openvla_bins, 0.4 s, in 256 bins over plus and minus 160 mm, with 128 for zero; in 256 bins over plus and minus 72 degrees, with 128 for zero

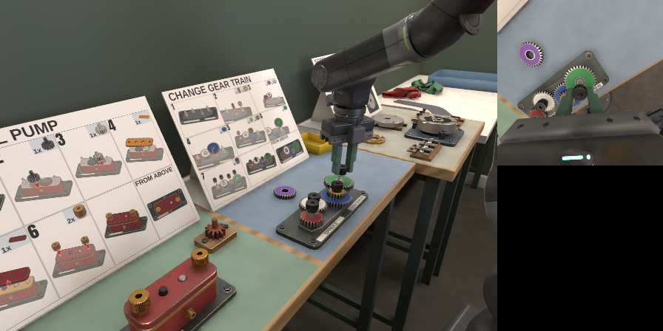R 223 5 823, 1 91 42, 94 -15 30, 26. Camera 442, -1 -91 -42

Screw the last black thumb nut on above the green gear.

127 133 135 128 128 128 0
